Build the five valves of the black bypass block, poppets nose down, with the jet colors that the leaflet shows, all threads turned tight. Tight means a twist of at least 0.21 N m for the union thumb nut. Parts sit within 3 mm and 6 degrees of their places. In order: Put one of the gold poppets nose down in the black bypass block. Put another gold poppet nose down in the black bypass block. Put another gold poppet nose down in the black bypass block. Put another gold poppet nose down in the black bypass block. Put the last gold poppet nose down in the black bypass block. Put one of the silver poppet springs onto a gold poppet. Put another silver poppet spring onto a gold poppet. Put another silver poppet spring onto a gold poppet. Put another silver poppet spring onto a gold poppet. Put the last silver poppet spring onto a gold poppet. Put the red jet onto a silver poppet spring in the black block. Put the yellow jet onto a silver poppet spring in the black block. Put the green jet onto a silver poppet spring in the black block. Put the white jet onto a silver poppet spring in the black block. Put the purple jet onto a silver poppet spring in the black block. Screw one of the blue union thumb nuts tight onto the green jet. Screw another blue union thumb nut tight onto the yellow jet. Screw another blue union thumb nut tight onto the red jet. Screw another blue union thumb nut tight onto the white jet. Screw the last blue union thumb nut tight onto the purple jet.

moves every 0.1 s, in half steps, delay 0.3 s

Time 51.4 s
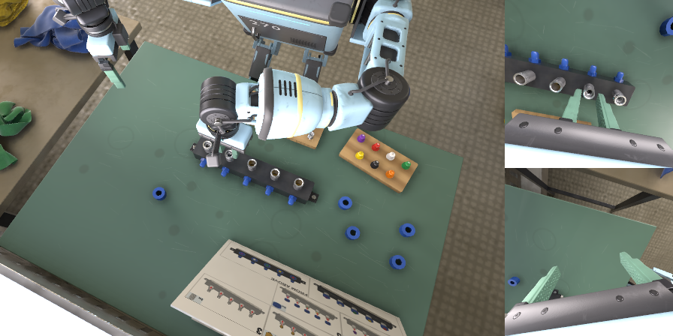C569 R414663381500600500492500600110e378629447 L483676329499600501407499537028e558634340

L569498558e572492492
L573508562
L574512564
L572518562
L567526557
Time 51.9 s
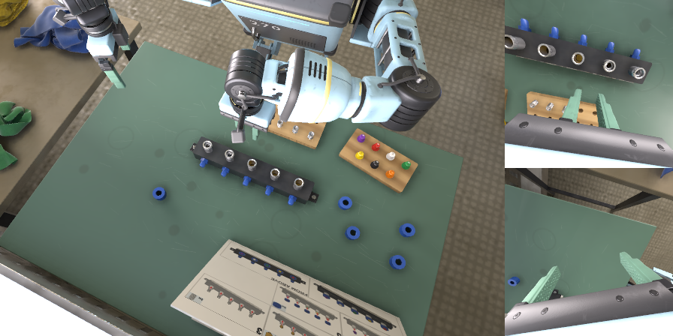C569 R414663381500600500492500600110e378629447 L497672341499600500407499537028e571631338

L556536547
L539542535
L520538518
L506528505
L500516500
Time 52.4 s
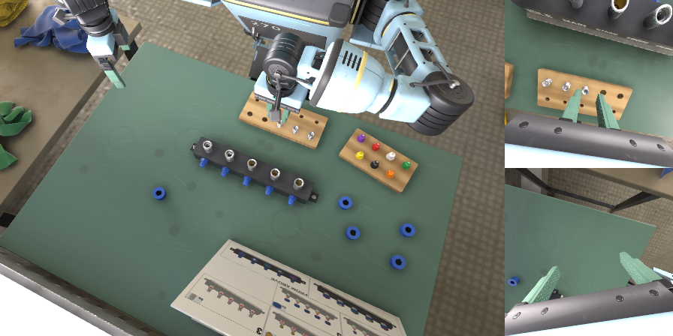C569 R415663381500600499492501600110e378629447 L513679356499600500407499537028e587634338

hold
L500500500
hold
L500502500
L500516500
L500530500
L500530500500498500500
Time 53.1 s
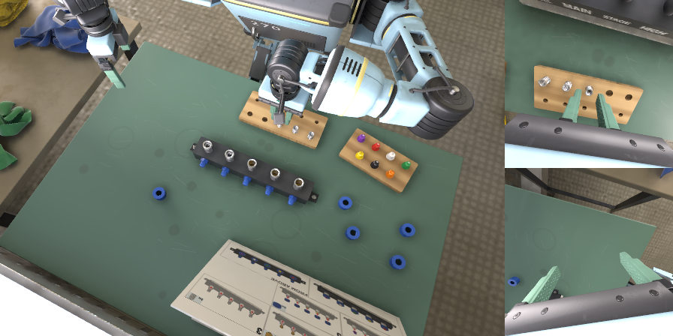C569 R414663381500600500492500600110e378629447 L515684357499600501407499537028e589637337

L500520500
L500510502
hold
hold
L500500500500500500481
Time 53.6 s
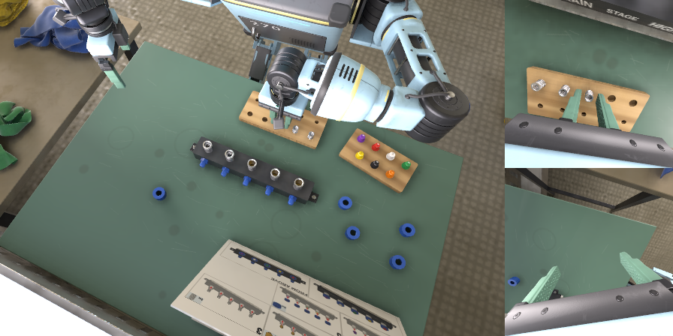C569 R414663381500600500492500600110e378629447 L515690357499600500407499536028e589640337

hold
hold
hold
L500496500
L500482500498500500495e500482502
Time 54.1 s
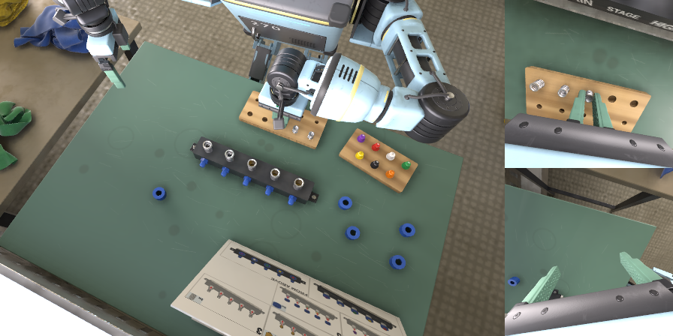C569 R414663381500600500492500600110e378629447 L515690357499600500407499536014e589641337

L498464496e498470502
L486446477
L474436454
L464440433
L457450417
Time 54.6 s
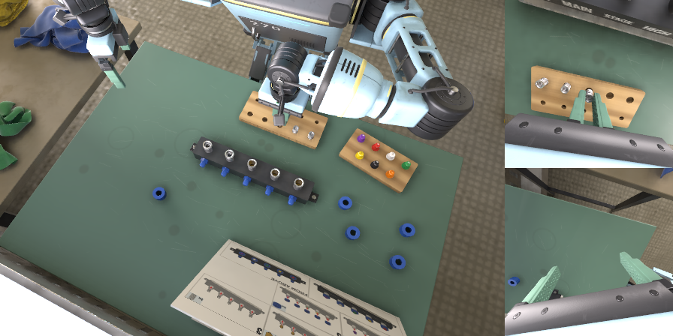C569 R414663381500600500492500600110e378629447 L515685356499600499407499536014e589637337

L452462408500500500500
L450470406e450484502
L452484412
L462500427
L476522456
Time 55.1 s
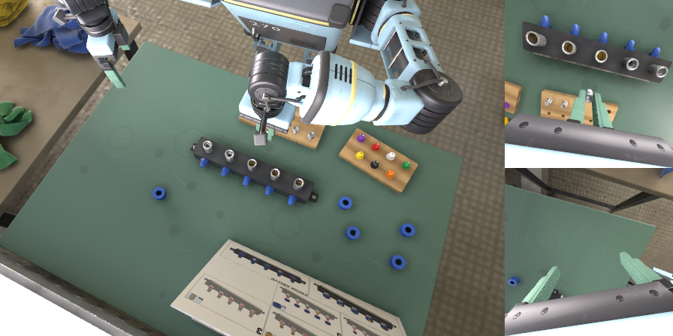C569 R414663381500600500492500600110e378630447 L504671336499600501407499537014e581632338

L491528483
L500520498
L502508500
L500502500
hold
